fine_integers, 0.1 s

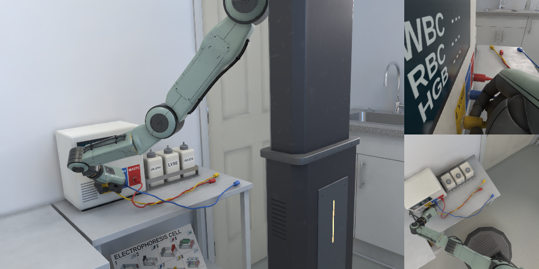R 668 188 65, 55 -9 -83, -17 -98 0, 1, tips 15 42 126, 25 70 130, 8 54 75, -14 52 67. Base. Camera -610 738 550, 76 -62 -21, -64 -77 -5
66767,18823,6453,29496,-2589,8931,106,1511,4187,12574,2486,7026,12970,818,5379,7537,-1365,5218,6709,0,0,0

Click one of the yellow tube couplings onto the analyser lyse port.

66632,18814,6439,29537,-2381,8912,0,2411,5887,11874,2786,5226,11970,818,5279,7837,-1365,5018,7009,0,0,0
